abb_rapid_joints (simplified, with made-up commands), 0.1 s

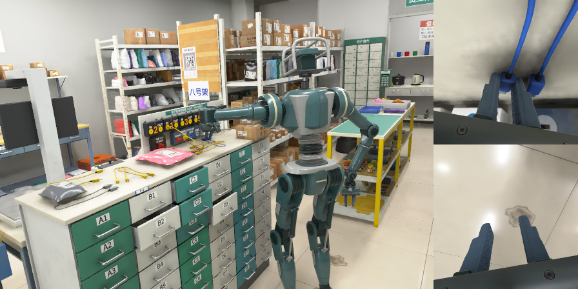R joints 2 56 -85 79 -164 25 -81, 93 -379 584, -1 -1 -100, 44 90 -1, 34. L joints 101 86 -106 113 71 -57 35, 478 430 1062, 54 3 -84, -5 100 0, 16. Torso joints 487. Base. Camera -1477 1000 1515, 92 -30 -24, -32 -95 -6
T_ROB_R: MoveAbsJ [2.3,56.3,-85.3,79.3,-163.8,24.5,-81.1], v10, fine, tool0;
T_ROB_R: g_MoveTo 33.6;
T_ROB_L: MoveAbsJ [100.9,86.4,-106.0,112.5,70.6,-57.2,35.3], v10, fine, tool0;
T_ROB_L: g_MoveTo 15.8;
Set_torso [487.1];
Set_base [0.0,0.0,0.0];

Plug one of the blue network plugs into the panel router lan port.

T_ROB_L: MoveAbsJ [101.2,86.5,-105.5,112.6,71.0,-57.9,35.0], v20, fine, tool0;
T_ROB_L: g_MoveTo 0.1;
Set_base [-0.1,0.0,0.0];
